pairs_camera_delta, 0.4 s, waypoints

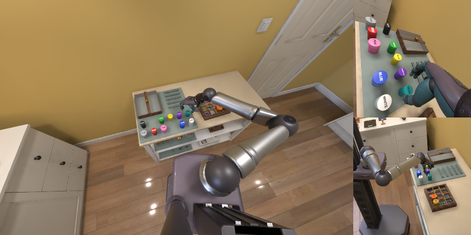R 76 -54 852, 0 53 85, -87 -42 26, 55, tips 15 12 124, 24 82 126, 6 82 125, -10 40 66, -21 39 60. Base. Camera 812, 0 -52 -86

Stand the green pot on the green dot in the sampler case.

position x=-179 y=+35 z=-16 rotation rx=+0.7 ry=+0.1 rz=+0.9 grip=+1 thumb thumb_x=+0 thumb_y=-1 thumb_z=+0 index index_x=+0 index_y=+0 index_z=+0 middle middle_x=+0 middle_y=+0 middle_z=+0 little little_x=-1 little_y=+0 little_z=+0 | base forward=+0 left=+0 turn_left=+0.0
